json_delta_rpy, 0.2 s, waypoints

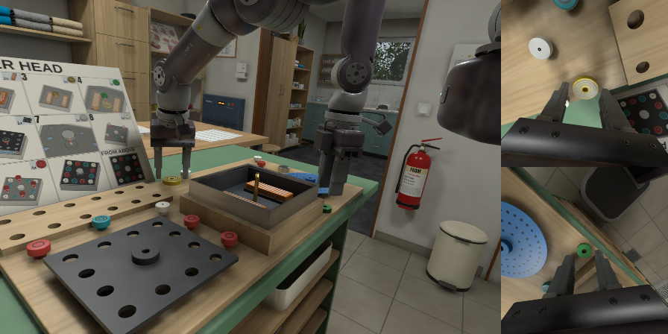R 312 -24 70, 1 1 -100, -81 59 0, 35. L 648 115 40, 12 -10 -99, 58 81 -1, 51. Base. Camera 121 534 262, 56 -78 -28, -80 -60 9

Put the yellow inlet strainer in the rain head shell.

{"right": {"position": {"x": 0.3, "y": 0.0, "z": -0.2}, "rotation": {"roll": 0.0, "pitch": -0.3, "yaw": 0.0}}, "left": {"position": {"x": 0.4, "y": 0.5, "z": -12.7}, "rotation": {"roll": 0.3, "pitch": 0.0, "yaw": 0.2}, "grip": 0.53}, "base": {"forward": -0.1, "left": 0.1, "turn_left": 0.0}}
